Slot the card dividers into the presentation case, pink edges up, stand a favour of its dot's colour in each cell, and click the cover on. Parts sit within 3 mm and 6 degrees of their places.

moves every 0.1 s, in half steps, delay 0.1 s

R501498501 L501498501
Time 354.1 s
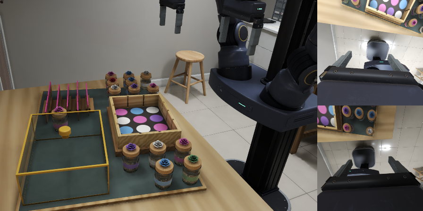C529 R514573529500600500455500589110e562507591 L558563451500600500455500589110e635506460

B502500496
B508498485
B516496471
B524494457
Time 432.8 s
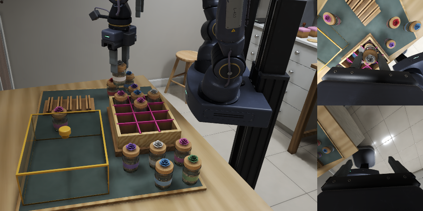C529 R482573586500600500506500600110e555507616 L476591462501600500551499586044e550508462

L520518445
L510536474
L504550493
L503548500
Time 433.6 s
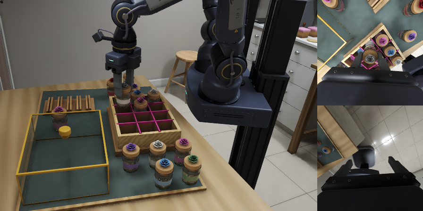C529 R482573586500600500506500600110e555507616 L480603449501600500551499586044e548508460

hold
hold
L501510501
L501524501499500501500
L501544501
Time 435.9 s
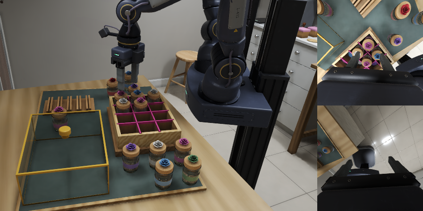C529 R482573586500600500506500600110e555507616 L482603464500600500551500586060e551507461

L516506607
L516506588
L511514562
L506522532
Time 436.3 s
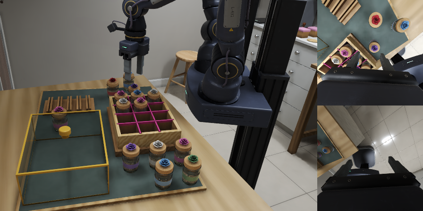C529 R482573586500600500506500600110e555507616 L485605485500600499551501586060e550507463

L503528514
L503526503
L503518500
L503510500
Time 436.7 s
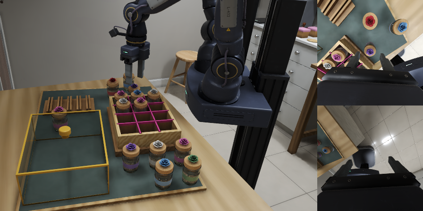C529 R482573586500600500506500600110e555507616 L485610488500600500551500586060e546507464

hold
L501500499
hold
hold
L501512501
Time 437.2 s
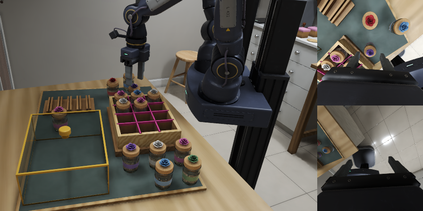C529 R482573586500600500506500600110e555507616 L485611488500600500551500586060e545508465

L503528500
L501540499
L501542499501500501481
L503532500
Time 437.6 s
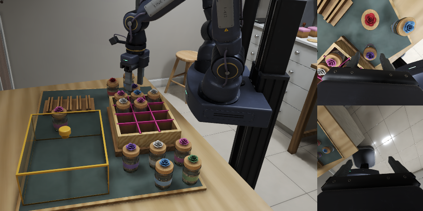C529 R482573586500600500506500600110e555507616 L485618488500600500551500586060e542508465

L503516500
L501504501
hold
hold
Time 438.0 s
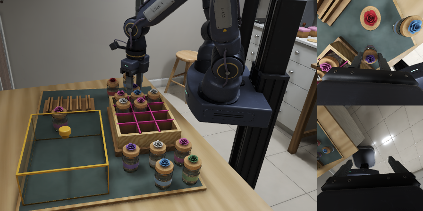C529 R482573586500600500506500600110e555507616 L485621488500600500551500586045e539509466

L501498501500500500490
L503498500500500500490
L503496500500500500490
L503482500
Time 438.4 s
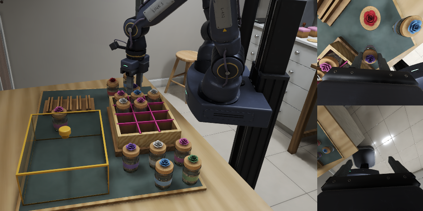C529 R482573586500600500506500600110e555507616 L485621488500600500551500586044e539509466

L501464499
L505434494
L511410485
L521400471
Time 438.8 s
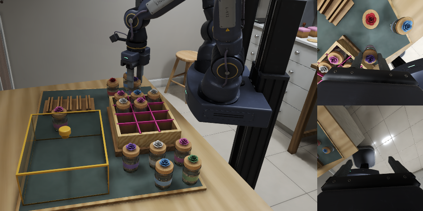C529 R482573586500600500506500600110e555507616 L486611487500600500551500586044e544508465

L532410456
L544428437
L552446426
L559464415
